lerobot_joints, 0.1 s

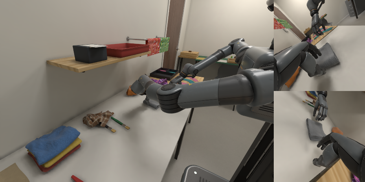R joints 35 101 -66 127 80 -22 1, 472 -314 859, -1 -1 -100, 77 64 -1, 45, tips 17 16 124, 26 77 125, 6 78 124, -15 78 121. L joints 64 30 -67 69 120 -51 -66, 588 -70 843, -3 -27 -96, 9 96 -27, 48, tips 17 -15 124, 26 -79 124, 6 -79 125, -15 -79 121. Torso joints 647. Base. Camera 260 689 1317, 46 -77 -43, -85 -52 2
{"right_j1.pos": 35.3, "right_j2.pos": 101.2, "right_j3.pos": -65.6, "right_j4.pos": 127.0, "right_j5.pos": 80.4, "right_j6.pos": -21.6, "right_j7.pos": 0.5, "right_grip.pos": 46, "right_thumb_x.pos": 16.8, "right_thumb_y.pos": 16.3, "right_thumb_z.pos": 123.5, "right_index_x.pos": 26.3, "right_index_y.pos": 77.2, "right_index_z.pos": 124.9, "right_middle_x.pos": 5.6, "right_middle_y.pos": 77.7, "right_middle_z.pos": 124.4, "right_ring_x.pos": -15.4, "right_ring_y.pos": 77.9, "right_ring_z.pos": 120.8, "left_j1.pos": 64.4, "left_j2.pos": 29.7, "left_j3.pos": -67.3, "left_j4.pos": 68.9, "left_j5.pos": 119.5, "left_j6.pos": -51.0, "left_j7.pos": -66.4, "left_grip.pos": 50, "left_thumb_x.pos": 16.8, "left_thumb_y.pos": -14.9, "left_thumb_z.pos": 123.7, "left_index_x.pos": 26.5, "left_index_y.pos": -79.2, "left_index_z.pos": 124.4, "left_middle_x.pos": 5.6, "left_middle_y.pos": -79.0, "left_middle_z.pos": 124.8, "left_ring_x.pos": -15.5, "left_ring_y.pos": -78.9, "left_ring_z.pos": 120.8, "t1.pos": 646.5, "forward.pos": 0.0, "left.pos": 0.0, "turn_left.pos": 0.0}

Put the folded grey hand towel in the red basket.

{"right_j1.pos": 35.3, "right_j2.pos": 101.2, "right_j3.pos": -65.6, "right_j4.pos": 127.0, "right_j5.pos": 80.5, "right_j6.pos": -21.6, "right_j7.pos": 0.4, "right_grip.pos": 47, "right_thumb_x.pos": 17.0, "right_thumb_y.pos": 16.3, "right_thumb_z.pos": 123.6, "right_index_x.pos": 26.2, "right_index_y.pos": 77.7, "right_index_z.pos": 125.0, "right_middle_x.pos": 5.6, "right_middle_y.pos": 77.4, "right_middle_z.pos": 124.4, "right_ring_x.pos": -15.7, "right_ring_y.pos": 77.6, "right_ring_z.pos": 120.8, "left_j1.pos": 64.3, "left_j2.pos": 27.6, "left_j3.pos": -67.2, "left_j4.pos": 66.3, "left_j5.pos": 119.2, "left_j6.pos": -51.8, "left_j7.pos": -67.9, "left_grip.pos": 49, "left_thumb_x.pos": 16.9, "left_thumb_y.pos": -15.5, "left_thumb_z.pos": 123.6, "left_index_x.pos": 26.4, "left_index_y.pos": -79.3, "left_index_z.pos": 124.3, "left_middle_x.pos": 5.6, "left_middle_y.pos": -79.0, "left_middle_z.pos": 124.8, "left_ring_x.pos": -15.6, "left_ring_y.pos": -78.9, "left_ring_z.pos": 120.8, "t1.pos": 646.5, "forward.pos": 0.2, "left.pos": 0.0, "turn_left.pos": 0.0}
